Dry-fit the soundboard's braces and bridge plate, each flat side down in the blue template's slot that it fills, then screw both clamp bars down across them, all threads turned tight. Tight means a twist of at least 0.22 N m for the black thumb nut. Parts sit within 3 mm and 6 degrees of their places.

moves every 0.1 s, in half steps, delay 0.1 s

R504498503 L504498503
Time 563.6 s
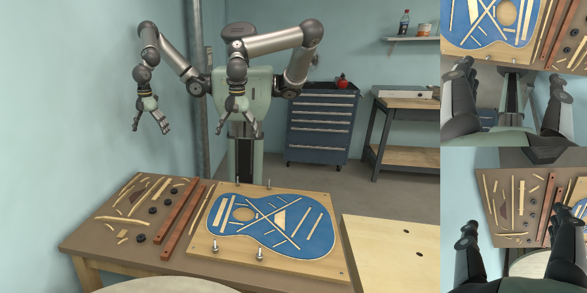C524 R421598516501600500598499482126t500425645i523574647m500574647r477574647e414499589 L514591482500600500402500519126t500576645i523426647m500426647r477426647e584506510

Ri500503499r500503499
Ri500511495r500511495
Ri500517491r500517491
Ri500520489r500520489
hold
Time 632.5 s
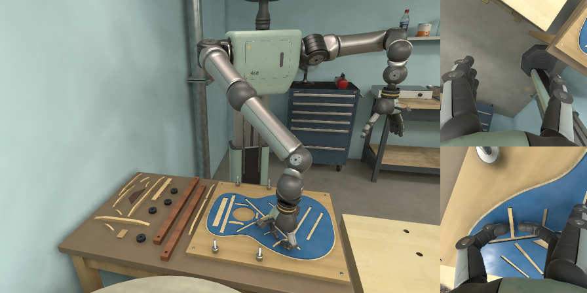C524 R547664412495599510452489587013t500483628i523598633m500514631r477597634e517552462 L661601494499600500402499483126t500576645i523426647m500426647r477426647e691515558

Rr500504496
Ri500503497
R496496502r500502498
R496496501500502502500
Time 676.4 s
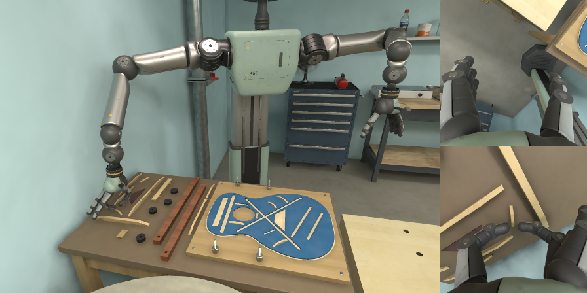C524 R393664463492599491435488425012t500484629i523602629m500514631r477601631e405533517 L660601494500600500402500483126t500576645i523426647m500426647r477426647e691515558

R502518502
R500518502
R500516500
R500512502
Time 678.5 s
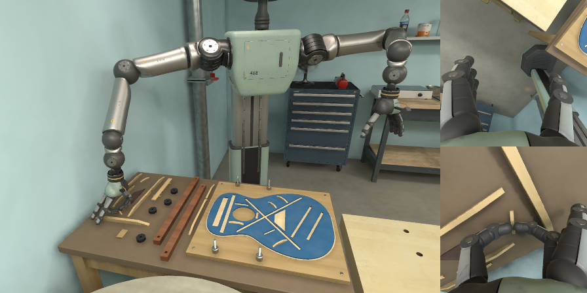C524 R393669463492599491435488425000t500489629i523595636m500507631r477594637e406536515 L660601494500600500402500483126t500576645i523426647m500426647r477426647e691515558

R510478501
R524462497500496500500i500497502
R543448491500490500500i500497502
R567450486500484500500
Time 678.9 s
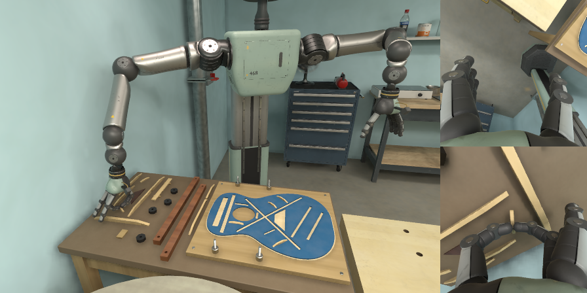C524 R398662461493599490438488423000t500489629i523589640m500507631r477591638e405532517 L660601494500600500402500483126t500576645i523426647m500426647r477426647e691515558

R585466483500480500500
R596480478500476500500
R598492476500476500500
R600498475500476500500
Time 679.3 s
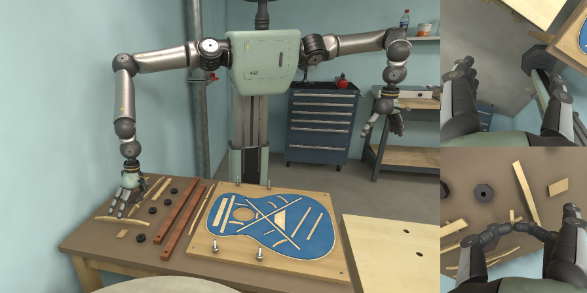C524 R415657457494599489450487414000t500489629i523587641m500507631r477591638e405531517 L660601494500600500402500483126t500576645i523426647m500426647r477426647e691515558

R602500477502476498500
R602498477502476498500
R602498479500476500500
R602498477500476500500
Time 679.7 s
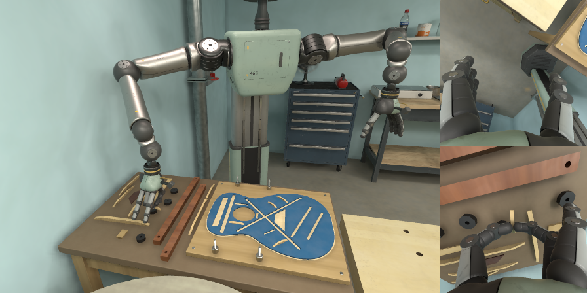C524 R440656452497599488468488406000t500489629i523587641m500507631r477591638e408538509 L660601494500600500402500483126t500576645i523426647m500426647r477426647e691515558

R602498477500476500500e530532448
R602498477500476500500
R602498477500476500500
R600500479500476500500
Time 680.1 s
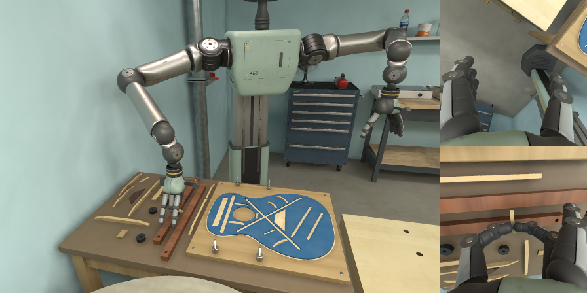C524 R462656446499599488486488402000t500489629i523587641m500507631r477591638e415545498 L660601494500600500402500483126t500576645i523426647m500426647r477426647e691515558

R602498477500476500500
R602498477500476500500
R600498477500476500500
R602498477500476500500e561524442
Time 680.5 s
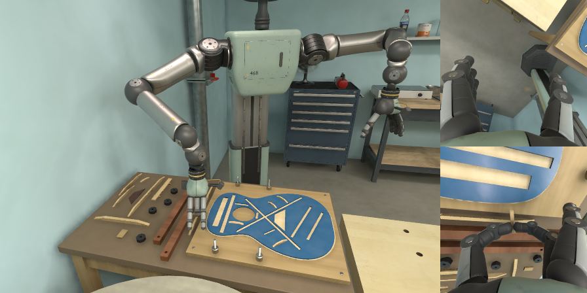C524 R481656442501599488501488401000t500489629i523587641m500507631r477591638e423551489 L661601494500600500402500483126t500576645i523426647m500426647r477426647e691515558

R602498477500476498500e569520441
R602498477500476500500
R600500477500476500500
R600498477500476500500
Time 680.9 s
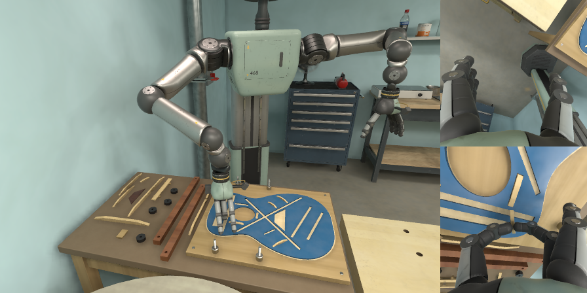C524 R503656437503599488519488403000t500489629i523587641m500507631r477591638e437556477 L661601494500600500402500483126t500576645i523426647m500426647r477426647e691515558

R598498478500476498500
R594498478500476498500
R590500481498478500500e582506463
R579504484498482500500e575504470
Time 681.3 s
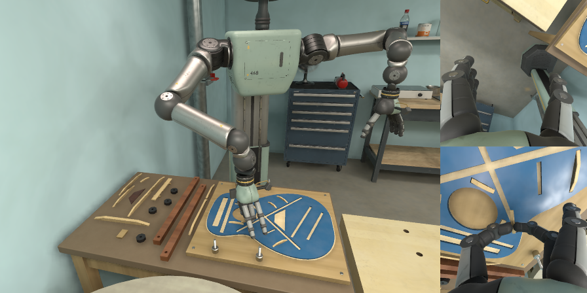C524 R527656431506599489538488408000t500489629i523587641m500507631r477591638e458560466 L661601494500600500402499483126t500576645i523426647m500426647r477426647e691515558

R565508486500484500500e566504480
R547510490500488500500
R535510492500492498500
R520508496500496498500
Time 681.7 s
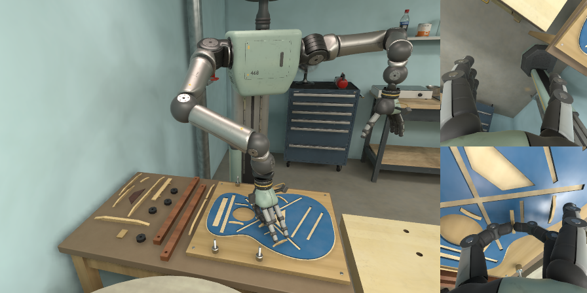C524 R538658429506599490546488412000t500489629i523587641m500507631r477591638e468561463 L661601494499600500402499483126t500576645i523426647m500426647r477426647e691515558

R506502501
hold
hold
hold
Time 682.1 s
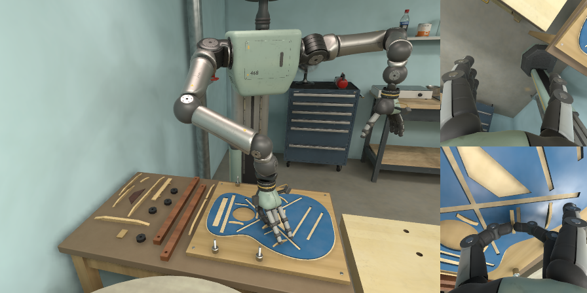C524 R540659428507599490547488413000t500489629i523587641m500507631r477591638e471562463 L661601494499600500402499483126t500576645i523426647m500426647r477426647e691515558

hold
hold
R496500500
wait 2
R496498502
hold
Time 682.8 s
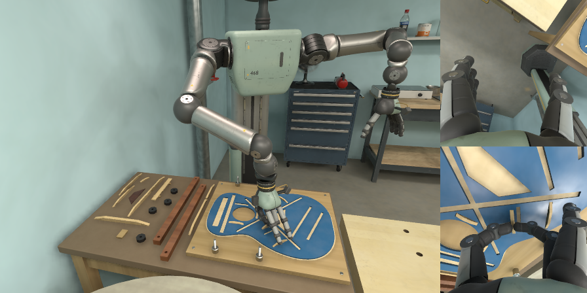C524 R540659428507599490547488413000t500489629i523587641m500507631r477591638e471562463 L661601494499600500402499483126t500576645i523426647m500426647r477426647e691515558

R498498500
R501500496498500502500
R503502494499500506500
R505502491
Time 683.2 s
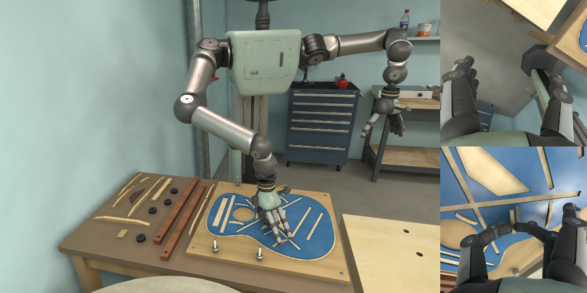C524 R540659427506599489547488413000t500489629i523587641m500507631r477591638e471562463 L661601494499600500402499483126t500576645i523426647m500426647r477426647e691515558

R505502491501500504500
R501504494
R499506496
R496504499498500500500
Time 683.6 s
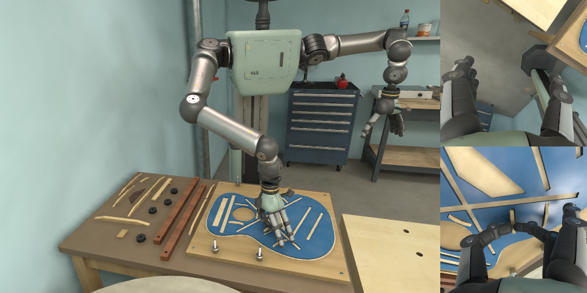C524 R541660425503599490547490413000t500489629i523587641m500507631r477591638e476562462 L661601494499600500402499483126t500576645i523426647m500426647r477426647e691515558

hold
hold
R498500502
hold
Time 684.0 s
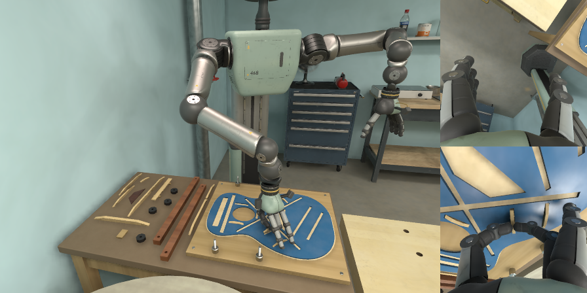C524 R541661425503599489547489413000t500489629i523587641m500507631r477591638e476562462 L661601494499600500402499483126t500576645i523426647m500426647r477426647e691515558

hold
R498500502
R498502502
R498502502498498502500
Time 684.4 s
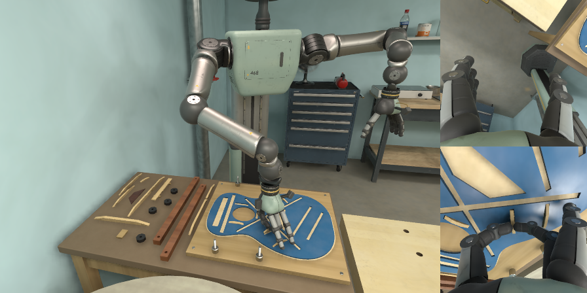C524 R541662425503599489547489413000t500489629i523587641m500507631r477591638e476562462 L661601494499600500402499483126t500576645i523426647m500426647r477426647e691515558

R500500502499498504500
hold
R501500504500500500500
R498502502503500494500
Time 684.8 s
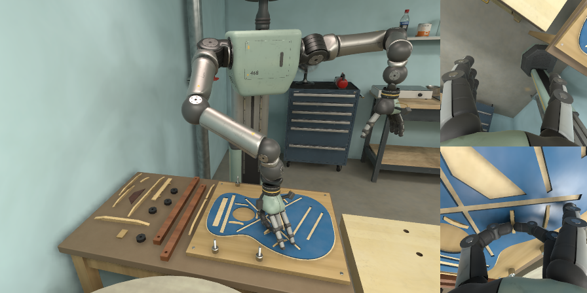C524 R541662425501599489548490413000t500489629i523587641m500507631r477591638e478562462 L661601494499600500402499483126t500576645i523426647m500426647r477426647e691515558

R498502502507500489500
R496500502505500491500
hold
R498500502
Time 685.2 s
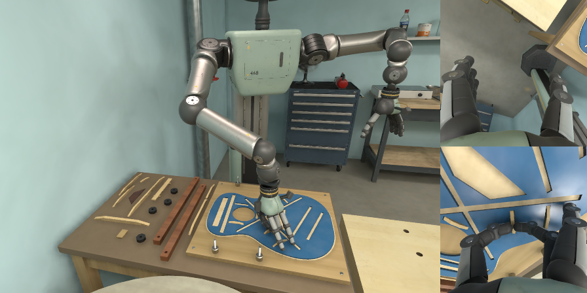C524 R541662425506599492548490413000t500489629i523587641m500507631r477591638e476563463 L661601494499600500402499483126t500576645i523426647m500426647r477426647e691515558

hold
Rm500496498
Rt500501499m500499499
Rt500499500m500501500
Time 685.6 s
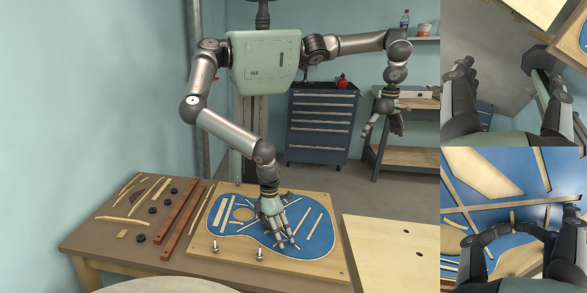C524 R541663425506599492548490413000t500489629i523587641m500507631r477591638e476563463 L661601494499600500402499483126t500576645i523426647m500426647r477426647e691515558

hold
R498498502t500498500m500501500
Rt500496500i500506496m500505500r500505497
Rt500495500i500510493m500507500r500507495
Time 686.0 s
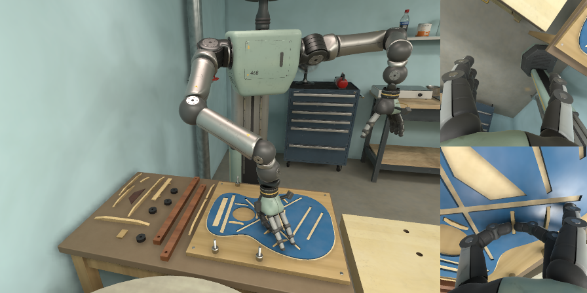C524 R542663425506599492548490413003t500488629i523588641m500509631r477592638e476563463 L661601494499600500402499483126t500576645i523426647m500426647r477426647e691515558

Rt500496500i500510493m500506500r500509493
Rt500498500i500509493r500507494
Ri500507494
Rr500503497
Ri500504496r500504497
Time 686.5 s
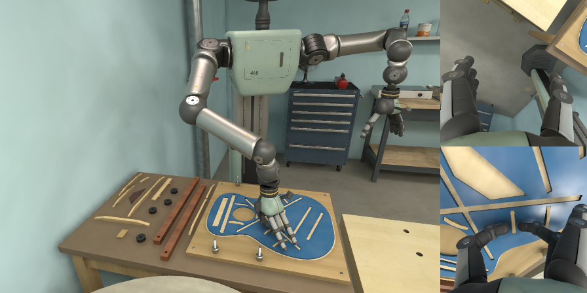C524 R541663425506599492548490413012t500484629i523599633m500514631r477599632e476563463 L661601494499600500402499483126t500576645i523426647m500426647r477426647e691515558

hold
hold
R493484505t500497500i500502498m500503500r500501499
R485470512500494500500t500493500m500507500
